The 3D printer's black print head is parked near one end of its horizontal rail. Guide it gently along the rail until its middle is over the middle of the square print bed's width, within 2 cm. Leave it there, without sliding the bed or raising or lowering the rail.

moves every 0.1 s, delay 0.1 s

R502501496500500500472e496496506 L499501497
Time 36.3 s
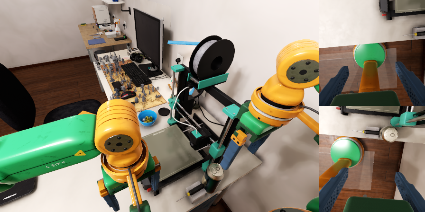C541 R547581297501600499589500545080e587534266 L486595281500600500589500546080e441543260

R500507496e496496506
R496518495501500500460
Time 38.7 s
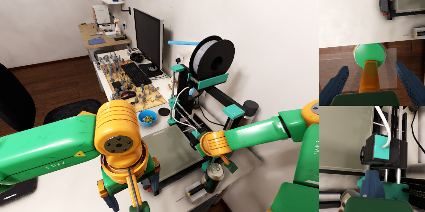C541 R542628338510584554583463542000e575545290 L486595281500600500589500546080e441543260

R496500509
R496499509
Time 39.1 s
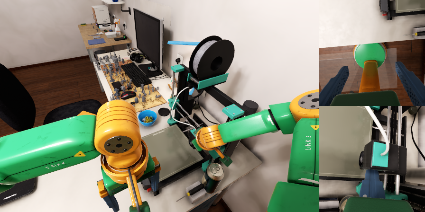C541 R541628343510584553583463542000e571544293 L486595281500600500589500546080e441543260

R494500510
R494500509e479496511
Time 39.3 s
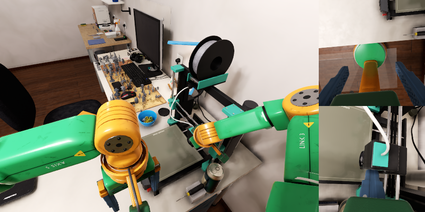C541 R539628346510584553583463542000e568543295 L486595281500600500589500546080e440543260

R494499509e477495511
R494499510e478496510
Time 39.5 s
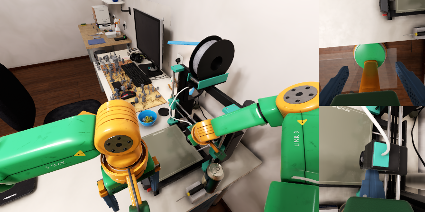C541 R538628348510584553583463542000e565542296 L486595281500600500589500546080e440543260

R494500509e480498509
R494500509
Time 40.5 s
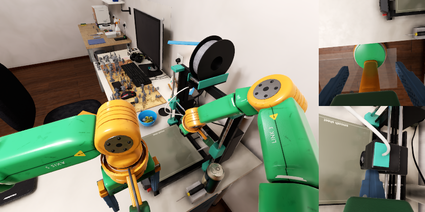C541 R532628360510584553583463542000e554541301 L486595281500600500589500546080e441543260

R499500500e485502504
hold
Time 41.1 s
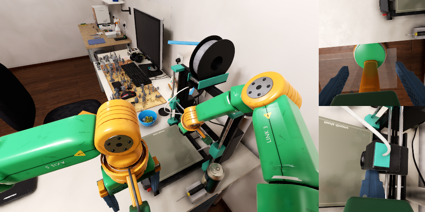C541 R531628361510584553583463542000e551540301 L486595281500600500589500546080e441543260

hold
R504498489
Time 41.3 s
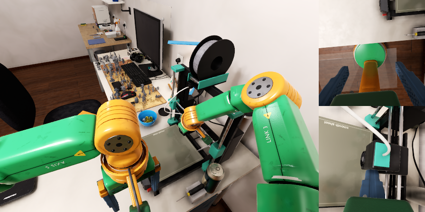C541 R531628361510584553583463542000e551540301 L486595281500600500589500545080e441543260

R507494481501500500532
R507485472
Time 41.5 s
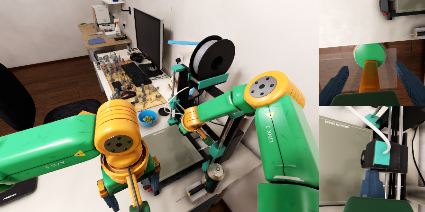C541 R532627359510584553583463542000e552539301 L486595281500600500589500546080e441543260

R507475465500500500540
R504467464500500499539
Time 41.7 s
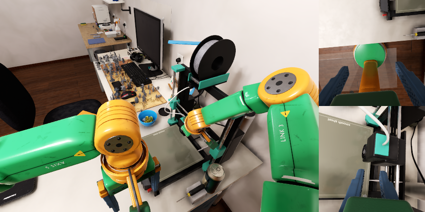C541 R533623353509584554583464542036e557537298 L486595280500600500589500546080e441543259

R501465467500501499536 L500500497
R499469473
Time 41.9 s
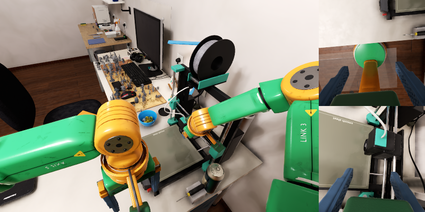C541 R533616347509583554583464542074e561532294 L486595281500600500589500545080e441543260

R499475479
R500486487499500499500
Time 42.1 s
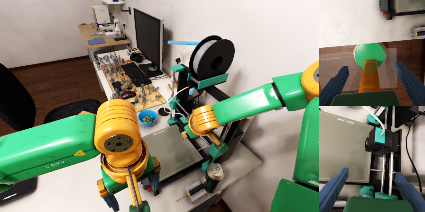C541 R532609342509583555583464542080e564528291 L486595281500600500589500545080e441543260

hold
hold
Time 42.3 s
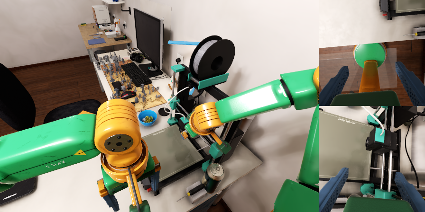C541 R532607340509584554583464542080e565526289 L486595281500600500589500546080e441543260

hold
hold
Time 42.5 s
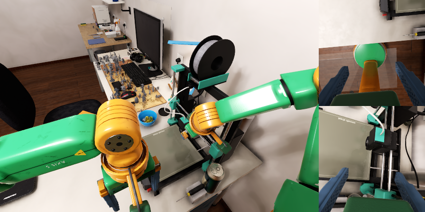C541 R532607340509584554583464542080e565526289 L486595281500600500589500546080e441543260

hold
R501499496
R501499495
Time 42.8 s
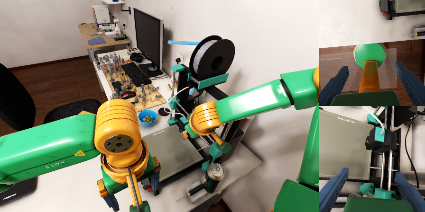C541 R532607340509584554583464542080e565526289 L486595281500600500589500546080e441543260

hold
hold
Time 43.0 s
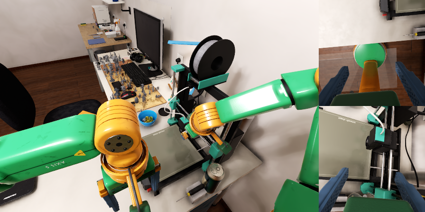C541 R532607340509584554583464542080e565526288 L486595281500600500589500546080e441543260

hold
hold
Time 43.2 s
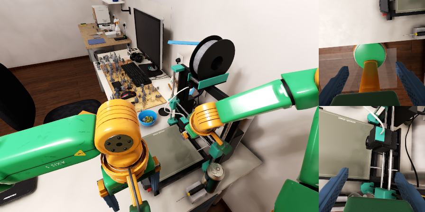C541 R532607340509584554583464542080e565526288 L486595281500600500589500546080e441543260

hold
hold
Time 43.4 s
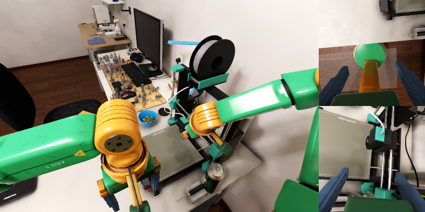C541 R532607340509584554583464542080e565526288 L486595281500600500589500546080e441543260

hold
hold
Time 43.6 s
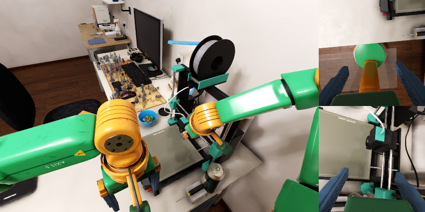C541 R532607340509584554583464542080e565526288 L486595281500600500589500546080e441543260

hold
hold
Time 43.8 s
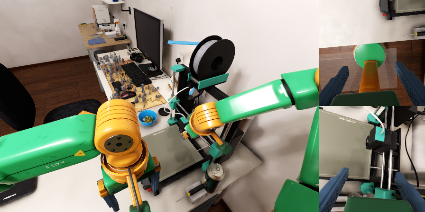C541 R532607340509584554583464542080e565526288 L486595281500600500589500546080e441543260

done
